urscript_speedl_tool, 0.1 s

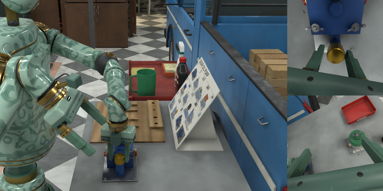R -109 418 718, 68 73 0, -12 12 -99, 110. L -78 691 1030, 1 100 1, 98 -1 -20, 45. Base. Camera 763, 0 40 92, 100 -1 0

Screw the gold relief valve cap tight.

speedl(in_tool([0.000, 0.000, 0.000, 0.00, 0.00, 0.00]), a=5) # right
rq_move(0) # right
speedl(in_tool([0.001, 0.003, -0.008, 0.04, -0.05, -0.23]), a=5) # left
rq_move(150) # left
set_base([0.000, 0.000, 0.00])
